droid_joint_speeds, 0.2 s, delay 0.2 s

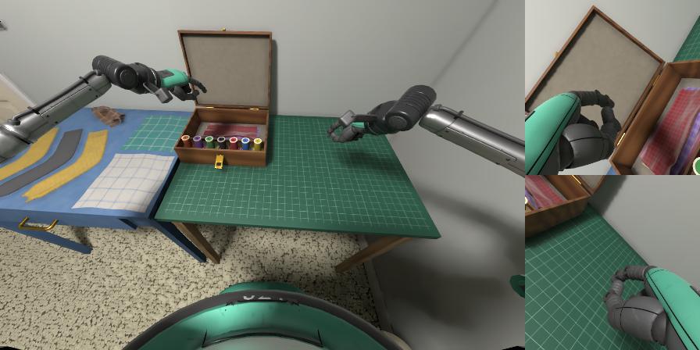R joints 56 67 -56 117 53 -65 42, 504 -239 174, 1 0 -100, 99 14 1, 0, tips 33 79 94, 29 110 121, 5 40 64, -10 37 62, -22 37 57. L joints 68 54 -60 87 68 -41 -5, 658 242 235, 37 -1 -93, -78 53 -32, 0, tips 32 -78 94, 29 -110 121, 5 -40 64, -10 -38 59, -22 -38 55. Torso joints 298. Base. Head 0 48. Camera 109 0 546, 61 0 -79, 0 -100 0

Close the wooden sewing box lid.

[0.01, -0.13, 0.03, -0.06, -0.08, 0.10, 0.09, 1.00, 0.000, 0.000, 0.000, 0.000, 0.000, 0.000, 0.000, 0.000, 0.000, 0.000, 0.000, 0.000, 0.000, 0.000, 0.000, -0.06, 0.08, 0.07, -0.03, 0.15, 0.10, -0.03, 1.00, 0.000, 0.000, 0.000, 0.000, 0.000, 0.000, 0.000, 0.000, 0.000, 0.000, 0.000, 0.000, 0.000, 0.000, 0.000, 0.000, 0.000, 0.000, 0.00, 0.00, 0.00]
